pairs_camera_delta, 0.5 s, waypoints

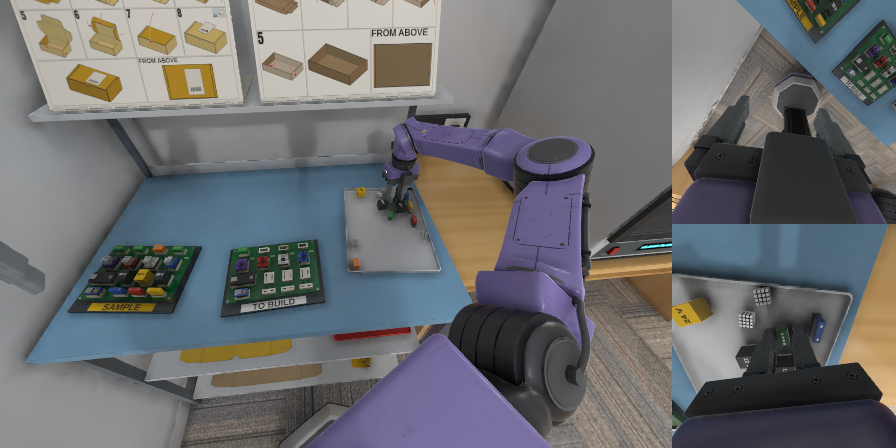R 190 -89 815, 0 67 74, 96 -22 20, 26. L -397 87 274, 0 67 74, 82 -43 39, 94. Base. Head -35 48. Camera 571, 0 -67 -74

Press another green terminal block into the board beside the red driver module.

R: position x=+0 y=+0 z=+1 grip=-26 | L: position x=+0 y=+0 z=+0 | base forward=+0 left=+0 turn_left=+0.0
